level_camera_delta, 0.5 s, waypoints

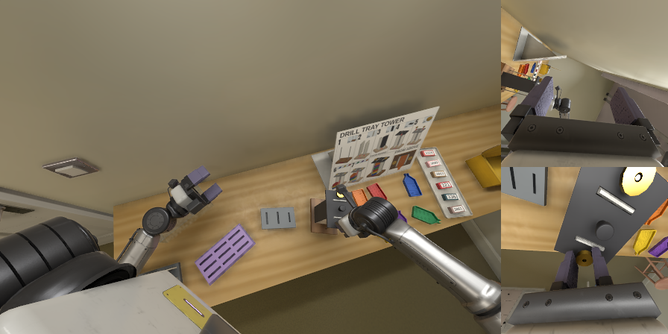R 315 671 75, 0 100 0, 86 0 51, 26. L -120 550 184, 76 -4 65, -21 -96 18, 94. Base. Camera 867, 0 92 39, 100 0 0

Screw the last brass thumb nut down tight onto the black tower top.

R500501500501625500497 L500500500 B500500500
